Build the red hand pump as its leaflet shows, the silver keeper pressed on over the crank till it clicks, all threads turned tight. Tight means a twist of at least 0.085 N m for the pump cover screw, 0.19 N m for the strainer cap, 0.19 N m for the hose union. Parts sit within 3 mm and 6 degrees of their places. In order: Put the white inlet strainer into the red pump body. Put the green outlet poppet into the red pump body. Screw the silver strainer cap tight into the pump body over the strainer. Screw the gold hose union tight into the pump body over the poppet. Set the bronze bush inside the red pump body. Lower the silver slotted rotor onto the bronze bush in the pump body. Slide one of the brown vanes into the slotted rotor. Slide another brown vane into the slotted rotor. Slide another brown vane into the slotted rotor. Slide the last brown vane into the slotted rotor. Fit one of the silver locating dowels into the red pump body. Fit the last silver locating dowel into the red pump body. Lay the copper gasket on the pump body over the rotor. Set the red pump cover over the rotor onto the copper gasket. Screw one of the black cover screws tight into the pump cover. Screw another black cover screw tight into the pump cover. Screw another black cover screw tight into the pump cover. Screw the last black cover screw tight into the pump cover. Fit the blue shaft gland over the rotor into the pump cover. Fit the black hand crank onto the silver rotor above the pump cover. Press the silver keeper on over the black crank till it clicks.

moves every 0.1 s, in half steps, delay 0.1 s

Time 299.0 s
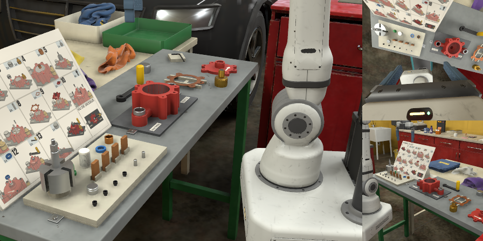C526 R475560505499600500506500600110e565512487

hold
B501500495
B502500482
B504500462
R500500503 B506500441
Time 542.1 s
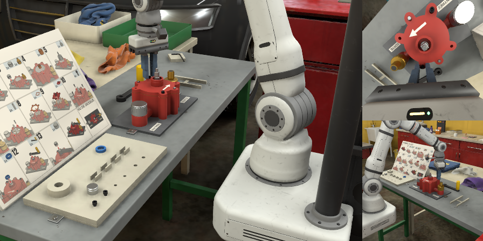C526 R478622572500600501418500443016e537519516

R500500500500502500484
R502498501500510500500
R502498501500546500500
R502500501500588500500
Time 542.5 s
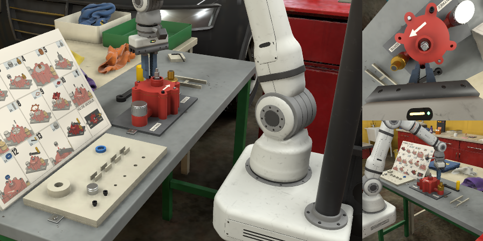C526 R478622572500600500417500445010e537519516

R502500501500614500500
R502500501500620500500
R502500501500620500500
R502500501500620500500
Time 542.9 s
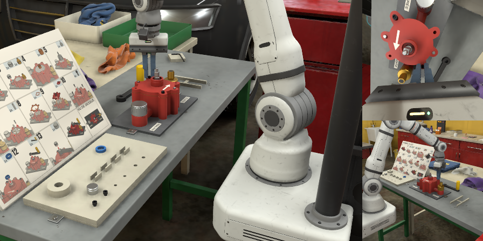C526 R478622572499600500401499511009e537519516

R502500501500622500500
R502500501500622500500
R502500501500622500500
R502500501500620500500
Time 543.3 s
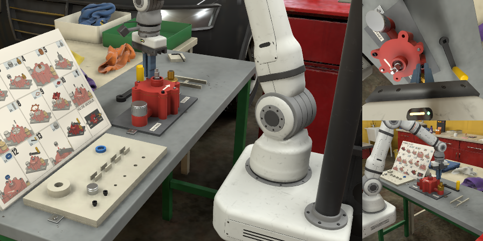C526 R478622572499600500441499581009e537519516

R502500501500620500500
R502500501498620499500
R502500501498622499500
R502500501500622500500
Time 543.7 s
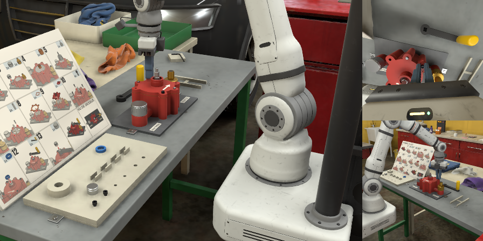C526 R478622572498600500521500598009e537519516

R502500501500620500500
R502500501500620500500
R502500501500620500500
R502500501500622500500
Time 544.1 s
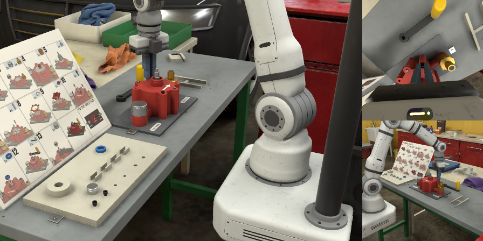C526 R478622572499600501587501550009e538519516

R502500501500622500500
R502500501500622500500
R502500501500620500500
R502500501500620500500
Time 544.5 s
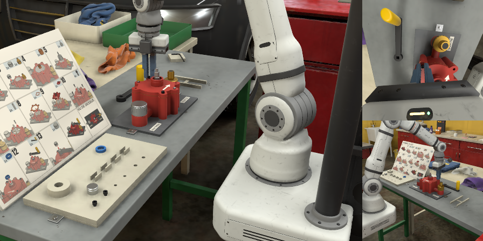C526 R478622572499600501595501469009e537519516

R502500501500620500500
R502500501500622500500
R502500501500622500500
R502500501500620500500
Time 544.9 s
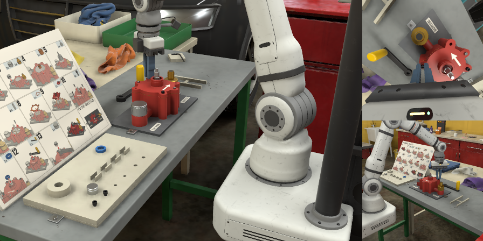C526 R478622572499600501541501409009e537519516

R502500501500620500500
R502500501500612500500
R502500501500574500500
R502498501500532500500
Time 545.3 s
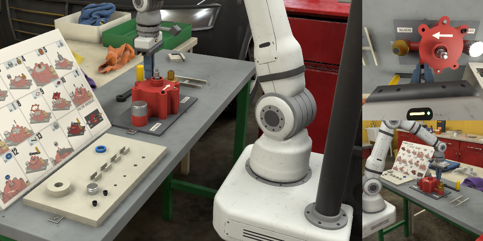C526 R478622572499600500461500408009e537519516

hold
hold
R502498501501452498510
R502498501501406498507
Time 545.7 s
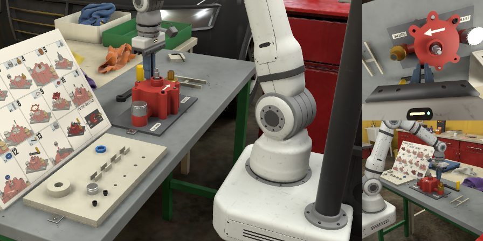C526 R478622572499600500448500414009e537519516

R502498501500380500500
R502500501500380500500
R500500500500380500500
R498500499500380500500
